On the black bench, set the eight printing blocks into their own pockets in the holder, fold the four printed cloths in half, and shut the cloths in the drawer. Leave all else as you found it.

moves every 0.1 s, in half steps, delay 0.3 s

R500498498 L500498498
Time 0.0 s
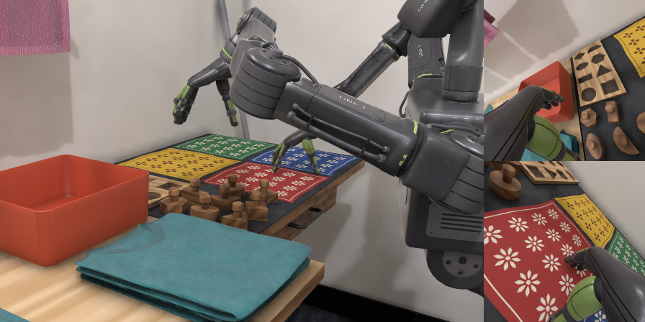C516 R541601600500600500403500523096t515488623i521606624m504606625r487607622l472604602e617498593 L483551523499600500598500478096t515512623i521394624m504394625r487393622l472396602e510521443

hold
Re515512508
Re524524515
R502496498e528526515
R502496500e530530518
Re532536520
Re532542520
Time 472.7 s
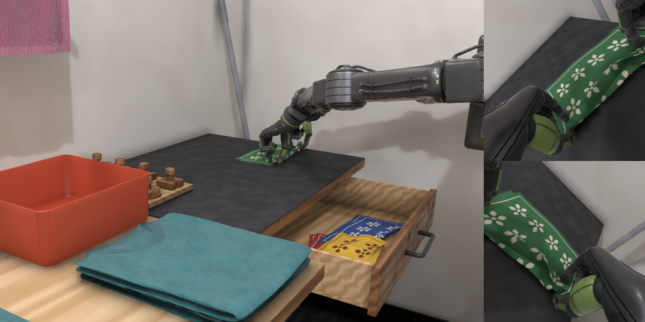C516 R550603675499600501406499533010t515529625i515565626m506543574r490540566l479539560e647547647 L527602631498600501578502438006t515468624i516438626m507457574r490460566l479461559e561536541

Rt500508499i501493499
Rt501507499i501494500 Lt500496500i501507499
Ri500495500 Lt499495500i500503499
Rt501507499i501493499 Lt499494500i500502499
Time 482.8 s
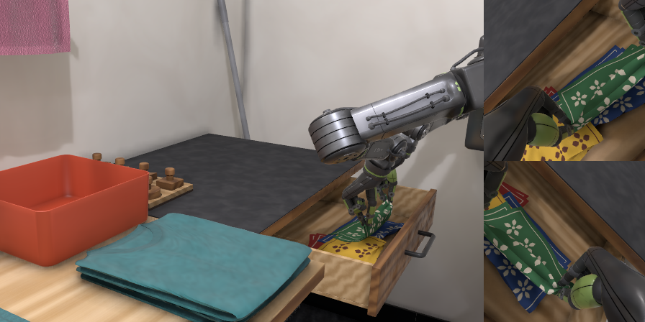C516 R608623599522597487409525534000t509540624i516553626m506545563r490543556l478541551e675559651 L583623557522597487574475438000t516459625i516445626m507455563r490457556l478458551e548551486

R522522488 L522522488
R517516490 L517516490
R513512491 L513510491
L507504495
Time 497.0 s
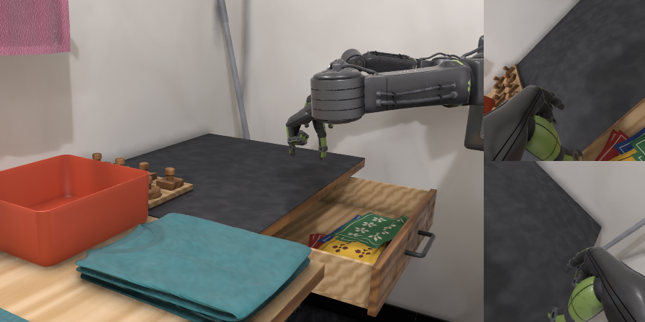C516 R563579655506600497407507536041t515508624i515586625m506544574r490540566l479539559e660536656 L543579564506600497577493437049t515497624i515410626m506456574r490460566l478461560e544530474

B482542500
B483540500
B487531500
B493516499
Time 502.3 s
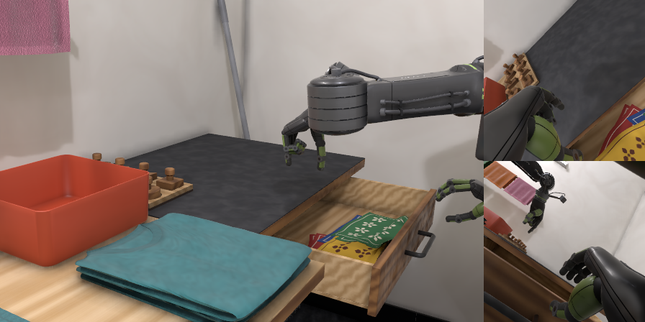C516 R630611549419550530453413517044t515517625i521576625m504576625r488576622l472579609e708584598 L539579541506600497577493437049t515497624i515410626m506456574r490460566l478461560e539530451

R465520454495514489500
R474514465497510492500
R486508480498506496500
hold
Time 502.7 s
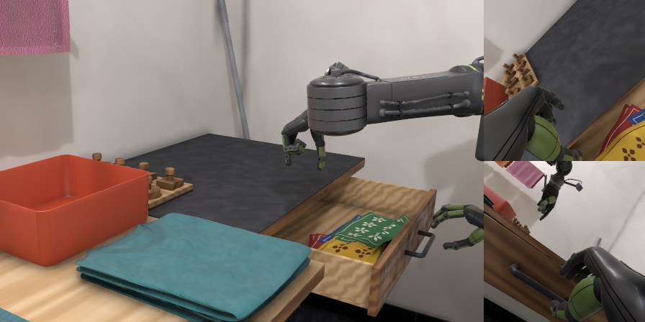C516 R624622537427558537449418527044t515517625i521576625m504576625r488576622l472579609e702595580 L538579540506600497577493437049t515497624i515410626m506456574r490460566l478461560e539530451

R500500500
hold
hold
R500498502
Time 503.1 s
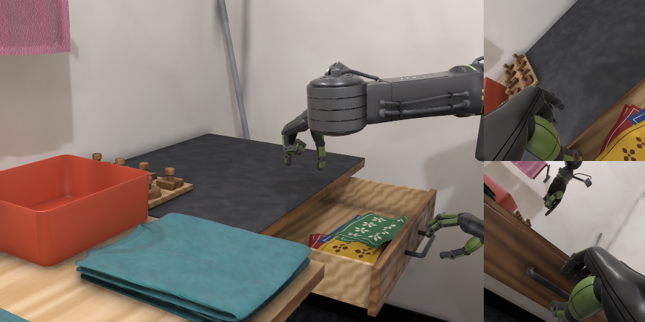C516 R620624532432561540447421531044t515517625i521576625m504576625r488576622l472579609e700598572 L538579540506600497577493437049t515497624i515410626m506456574r490460566l478461560e539530451

hold
R499500506
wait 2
R500500502t500502500i500499500m500499500r500498500l500499500
R491508507t500505500i500495500m500495500r500495500l500495500
R482516512t500505500r500495500
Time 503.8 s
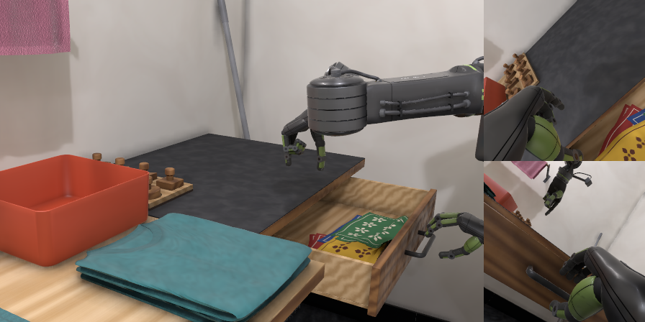C516 R620625532432561540447421531044t515517625i521576625m504576625r488576622l472579609e700598573 L538579540506600497577493437049t515497624i515410626m506456574r490460566l478461560e539530451

R480516512t500505500i500495500m500495500r500494500l500495500
R485514510t500505500i500495500m500495500r500494500l500495500
R491508507t500505500i500495500m500495500r500494500l500495500
Rt500505500i500495500m500495500r500494500l500495500
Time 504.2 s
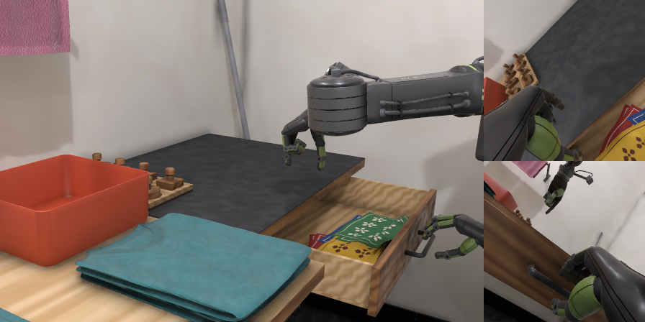C516 R618626534432561540447421531036t515521625i521572625m504572625r488572622l472575609e698598573 L538579540506600497577493437049t515497624i515410626m506456574r490460566l478461560e539530451

Rt500505500i500495500m500495500r500494500l500495500
Rt500505500i500495500m500495500r500494500l501495500
Rt500505500i500495500m500495500r500494500l501495500
Rt500505500i500495500m500495500r500494500l500495500
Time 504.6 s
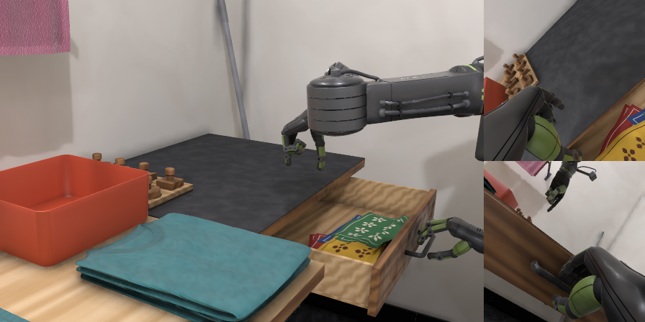C516 R616629535432561540447421531024t515527625i521566625m504566625r488565622l472569609e697598574 L538579540506600497577493437049t515497624i515410626m506456574r490460566l478461560e539530451

Rt500506500i500495500m500495500r500499499l500495500
Rt500506500i500495500m500495500r500500499l500495500
Rt500506500i500494500m500499500l500495500
Rt500508497i499496498m500497498r500498499l500495500
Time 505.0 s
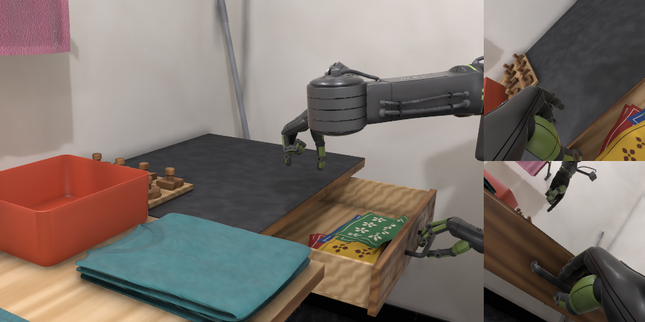C516 R616628535432561540447421531012t515533625i521560625m504560625r488559623l473562609e697598574 L538579540506600497577493437049t515497624i515410626m506456574r490460566l478461560e539530451

Rt502523490i499488494m500493496r500496499l500496500
Rt505535480i498481490m500489494r500494498
Rt505537478i498479490m500488494r501494498l501497499
Rr501493498l501496499
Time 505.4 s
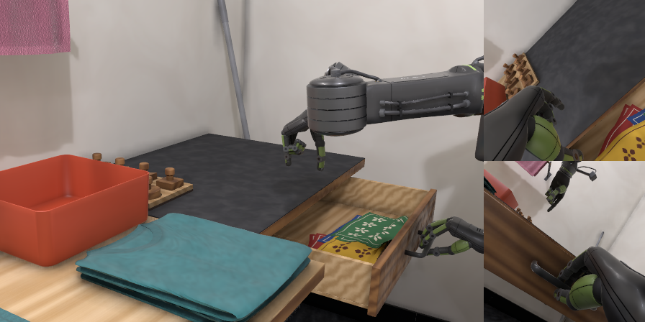C516 R616628535432561540447421531005t515537625i522557626m504558626r488559622l472556609e697598574 L538579541506600497577493437049t515497624i515410626m506456574r490460566l478461560e539530451

Rt505535480
R504494498
R502494498
R496494503
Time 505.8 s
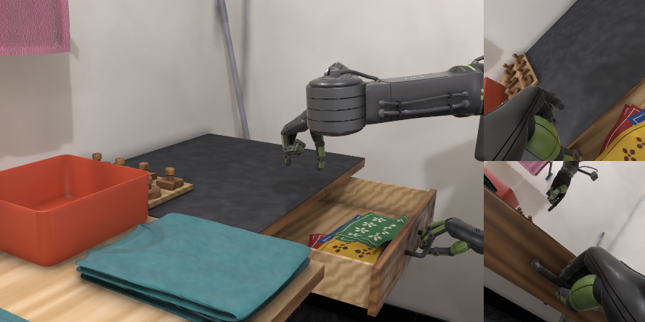C516 R615629535432561541447421530000t516540623i522555625m503555625r488558622l472555610e697598574 L538579541506600497577493437049t515497624i515410626m506456574r490460566l478461560e539530451

R485494508
R472494517498500504500t504536479i497483491m502492496r500494498
R461494524497500506500t504537479i497486493m501496498r500496499
R452488529499502508500t506537479i498487493m500497499e470502517
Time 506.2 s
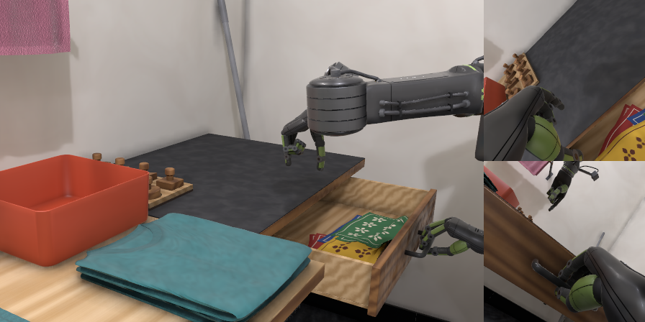C516 R615629536432561541446421529000t516539624i522552624m503553624r488556621l473554609e697598574 L538579540506600497577493437049t515497624i515410626m506456574r490460566l478461560e539530451

R444486534501502508500i497488494r500499500
R439486537t506535480i496490495r500498500
R441486535499502506500i498487493m501498499
R443486536501502508500
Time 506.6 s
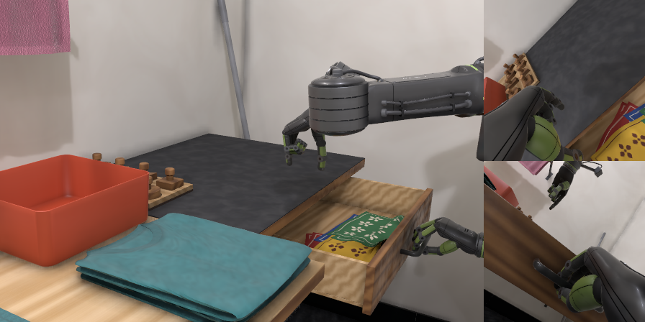C516 R609630539431560541448420529000t514542622i522547622m504547621r488551620l473553609e693598576 L539579540506600497577494437049t515497624i515410626m506456574r490460566l478461560e539530451

R445486536503502508500r500498499
R443488536503502508500
R443488536503502508500
R443488536503502510500
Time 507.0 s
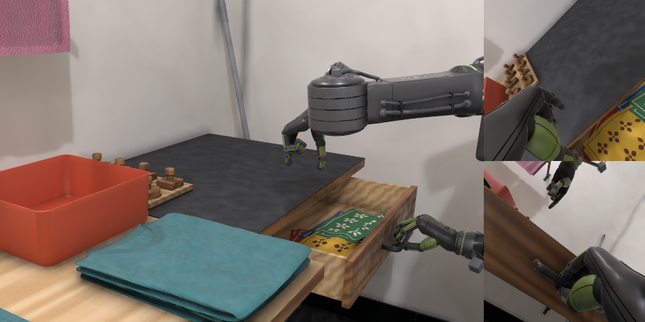C516 R599630544429556542451417527000t514542622i522547622m505548621r488549620l472553609e688599578 L539579540506600497577494437049t515497624i515410626m506456574r490460566l478461560e539530451

R443486536503502510500
R444484534503500510500l500499500
R444484534503500508500e460494513
R443486536503502508500e458494511
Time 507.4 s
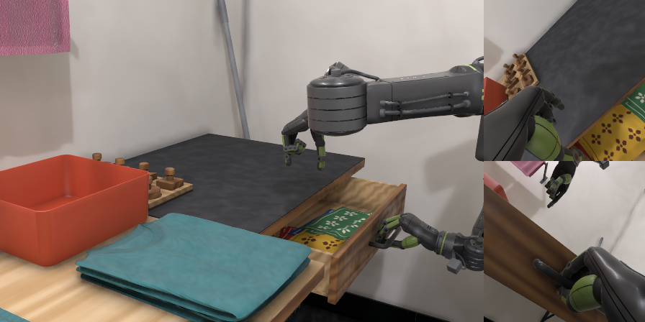C516 R590630550426551544456414525000t514542622i522548622m505546620r488547619l473551609e682599579 L538579540506600497577493437049t515497624i515410626m506456574r490460566l478461560e539530451

R443486536503502508500
R443486536505500511500t507535480i498488494
R443488536505500513500
R448488534505502511500m500499499
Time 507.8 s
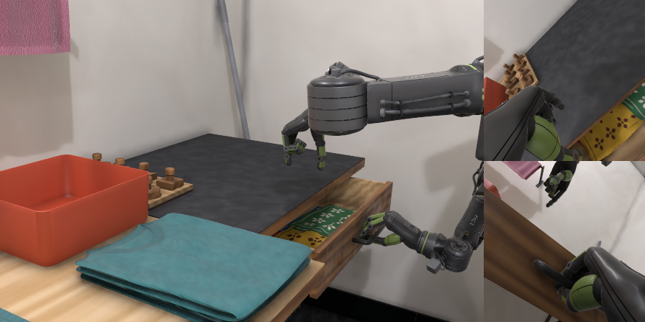C516 R580630555423544545461410522000t514542622i522547622m505546621r488547619l473550609e675598580 L538579540506600497577493437049t515497624i515410626m506456574r490460566l478461560e539530451

R454490531505502509500t507535480m500498499
R463490526505502509500
R469490522503502506500l500499500
R478490517t508535480i499488494
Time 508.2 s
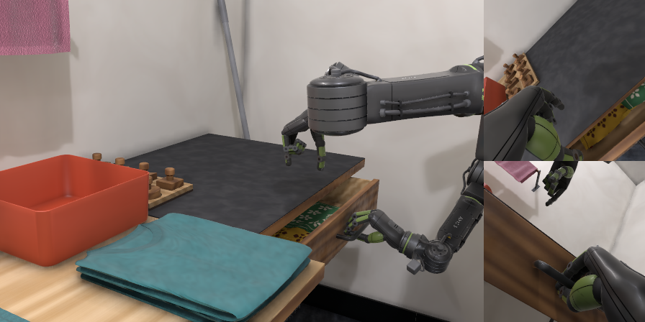C516 R571630560420537547468407518000t513542622i521546621m505547621r488547619l473550609e668598579 L538579540506600497577493437049t515497624i515410626m506456574r490460566l478461560e539530451

hold
hold
R482490516502500504500
R473492521501500506500m500496499
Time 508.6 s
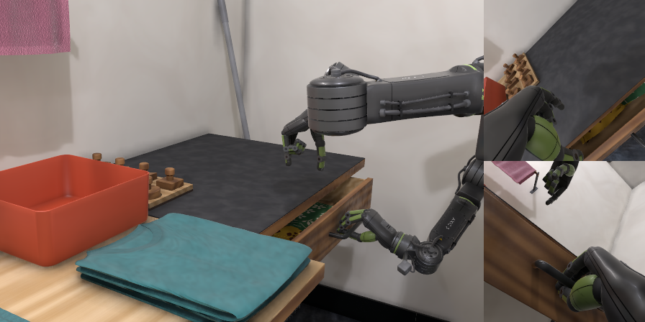C516 R568629562419534547470406517000t512543622i520545622m504547621r488547619l473549609e665597578 L538579540506600497577493437049t515497624i515410626m506456574r490460566l478461560e539530451

R465492526503500506500
R460494529503498506500
R458494531503498508500t508536479
R458496531503498508500
R458496531503500506500i499487493l500502500
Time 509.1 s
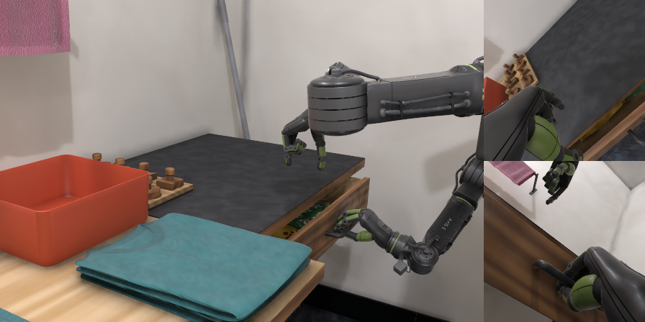C516 R565629564418532547472405515000t512543622i520546622m504547621r488547619l473549609e662597578 L539579540506600497577493437049t515497624i515410626m506456574r490460566l478461560e539530451

R456496531503500506500
R456496533503498506500
R458496531503498506500
R460496529
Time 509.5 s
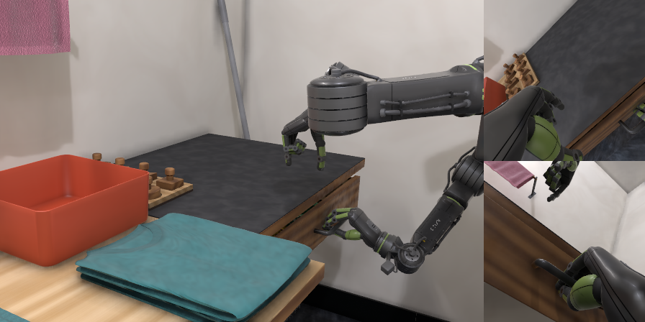C516 R559630568415527546476404513000t512544622i520546622m504548622r488547619l473550609e656596577 L538579540506600497577493437049t515497624i515410626m506456574r490460566l478461560e539530451

R465496526500500502500
R469496522
R476496519
R482496516t508534480
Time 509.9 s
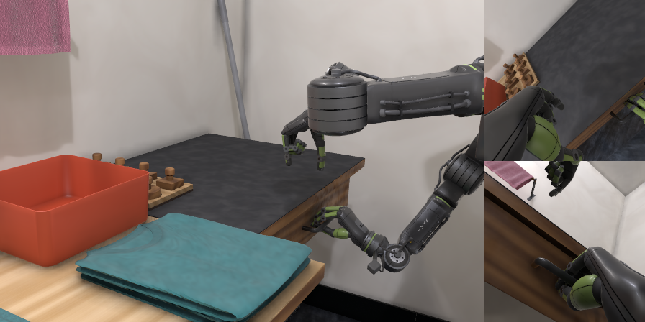C516 R552630572414523545479403510000t512545622i521546622m504548622r488547619l473551609e650594574 L538579540506600497577493437049t515497624i515410626m506456574r490460566l478461560e539530451

hold
hold
hold
R488496513
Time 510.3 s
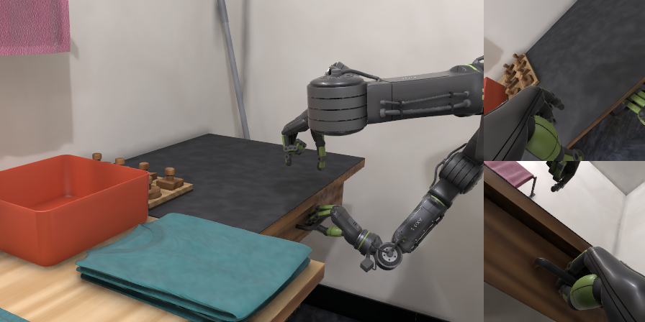C516 R548630574413523545480403511000t512545622i521546622m504548622r488547619l473551609e647593573 L538579540506600497577493437049t515497624i515410626m506456574r490460566l478461560e539530451

R484496514
R482496516
R482496516
R482496516
R482496516
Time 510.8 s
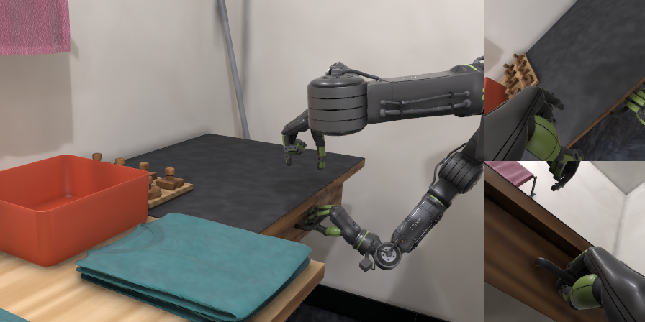C516 R548630574414523545480403510000t512545622i521547622m504548622r488547619l473551609e646593573 L539579540506600497577493437049t515497624i515410626m506456574r490460566l478461560e539530451

R482496516
R482496516
R482496516
R482496516
